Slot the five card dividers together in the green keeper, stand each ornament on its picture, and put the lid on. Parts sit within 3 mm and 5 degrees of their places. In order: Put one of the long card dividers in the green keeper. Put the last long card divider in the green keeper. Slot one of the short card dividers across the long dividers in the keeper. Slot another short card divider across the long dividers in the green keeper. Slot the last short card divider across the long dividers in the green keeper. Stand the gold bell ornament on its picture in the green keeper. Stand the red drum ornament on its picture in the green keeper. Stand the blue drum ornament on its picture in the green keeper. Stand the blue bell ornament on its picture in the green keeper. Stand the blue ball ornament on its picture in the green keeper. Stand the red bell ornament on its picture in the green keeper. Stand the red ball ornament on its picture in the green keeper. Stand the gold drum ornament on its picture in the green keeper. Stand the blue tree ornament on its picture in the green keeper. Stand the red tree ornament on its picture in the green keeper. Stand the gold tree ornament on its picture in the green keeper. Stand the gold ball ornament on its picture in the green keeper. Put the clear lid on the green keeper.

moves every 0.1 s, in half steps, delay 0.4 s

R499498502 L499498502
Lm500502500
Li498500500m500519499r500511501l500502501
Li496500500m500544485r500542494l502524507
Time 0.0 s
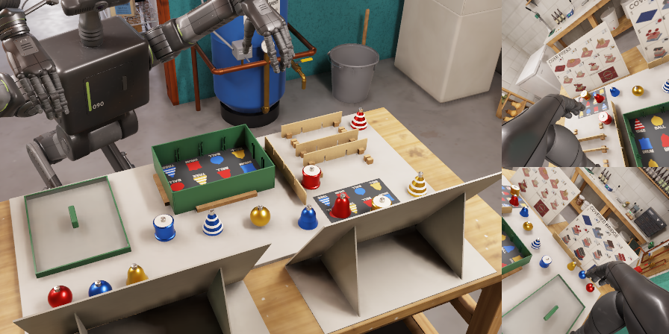C540 R397665508500600500565500424096t515488623i521606624m504606625r487607622l472604602e321666521 L510668556500600500435500576096t515512623i521394624m504394625r487393622l472396602e501663640

Li495500500m501555462r502563467l506554496
Lm502540456r503550448l507561468
Li498500500r502523457l505538455
Lm501504488l501511465
Lm501501494l500500486
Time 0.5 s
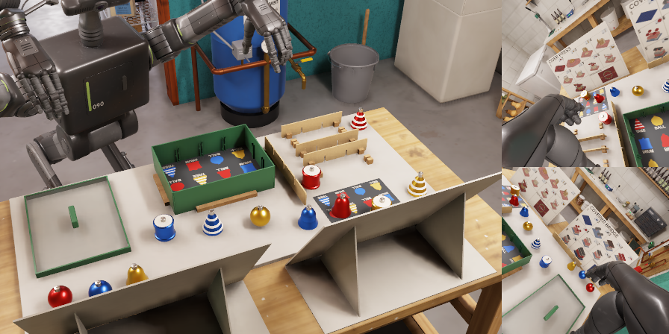C540 R397665508500600500565500424096t515488623i521606624m504606625r487607622l472604602e321666521 L510668556500600500435500576080t515512623i517394624m504439609r488438613l474424609e501663640

Lm500500495r500500498l501500497
Rm500498500 Lr500500498l501500498
Ri498500500m500481499r500489501l500498501 Lr500500498
Ri496500500m500456485r500458494l502476507 Lr500500498
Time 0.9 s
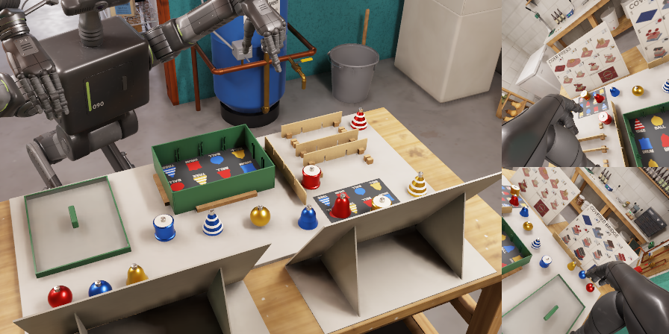C540 R397665508500600500565500424096t515488623i521606624m504606625r487607622l472604602e321666521 L510668556500600500435500576072t515512623i515395624m506456578r490461570l478462563e501663640

Ri495500500m502445462r502437467l506446496 Ll500500499
Rm502459456r503450448l507439468
Ri498500500m502483469l505462455 Lr500499499l500499499
Rl501489465
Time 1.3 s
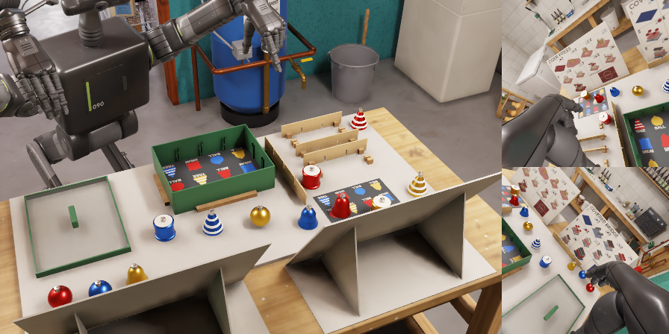C540 R397665508500600500565500424091t515488623i519605624m504583622r487590622l472597606e321666521 L510668556500600500435500576072t515512623i515394624m506456574r490461568l479462561e501663640

Rm500499494l500500486 Lr500499499
Rm500500496r500501495l501500495
Rl501501496 B502504496
Rl500501497 B506514485
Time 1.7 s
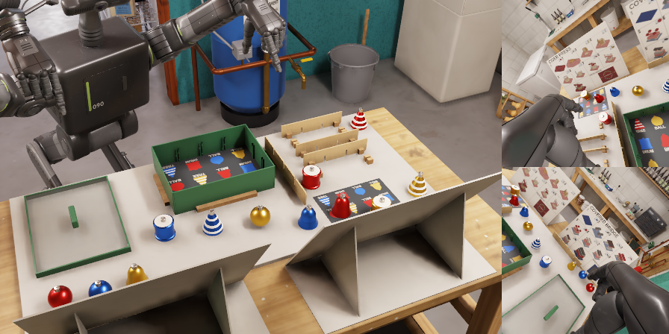C540 R397665508500600500565500424071t515488623i516605624m506544579r490540571l479538566e321666521 L510668556500600500435500576072t515512623i515394624m506456574r490460567l479461560e501663640

Rr500500499l500501499 B511528469
B517541455
R512496508 L512502508 B521551446
B524556440
